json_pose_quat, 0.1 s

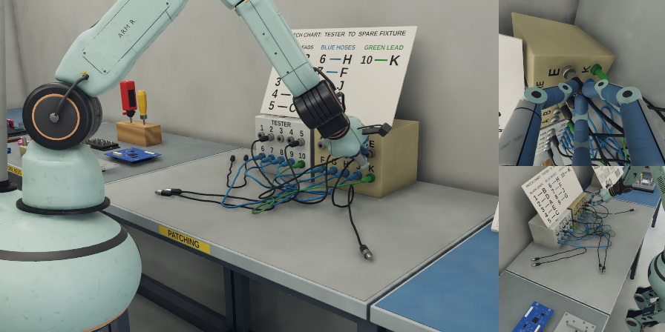R 534 -264 114, 80 15 -58, -60 21 -78, 6, tips 0 -14 147, 9 4 142, -9 4 143. Base. Camera -468 -923 415, 68 69 -26, 70 -71 -4
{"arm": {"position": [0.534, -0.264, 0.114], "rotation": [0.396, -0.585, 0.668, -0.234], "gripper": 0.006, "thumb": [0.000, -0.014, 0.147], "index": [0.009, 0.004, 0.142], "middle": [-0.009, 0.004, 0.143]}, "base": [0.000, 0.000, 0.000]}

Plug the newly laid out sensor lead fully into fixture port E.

{"arm": {"position": [0.543, -0.264, 0.115], "gripper": 0.000, "thumb": [0.000, -0.004, 0.143], "index": [-0.009, -0.004, 0.130], "middle": [0.009, -0.005, 0.130]}}
